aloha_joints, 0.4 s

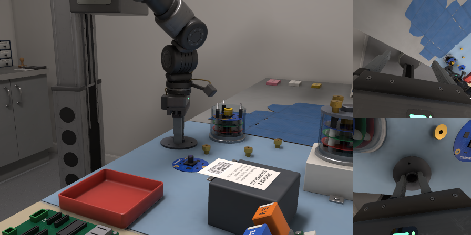R joints 69 60 -113 109 -53 -22 -48, 364 -408 839, 0 0 -100, 3 -100 0, 31. L joints 121 -4 -127 57 -75 47 146, 626 91 1249, 0 0 -100, 0 -100 0, 110. Torso joints 863. Base. Camera 515 -1281 1130, -17 95 -26, 98 18 1
[2.118, -0.067, -2.224, 0.994, -1.311, 0.824, 2.555, 1.00, 1.207, 1.045, -1.976, 1.895, -0.921, -0.389, -0.845, 0.28, 0.863, 0.000, 0.000, 0.000]

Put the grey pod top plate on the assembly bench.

[2.118, -0.067, -2.224, 0.993, -1.311, 0.825, 2.554, 1.00, 1.207, 1.044, -1.976, 1.896, -0.921, -0.390, -0.844, 0.42, 0.863, 0.000, 0.000, 0.000]
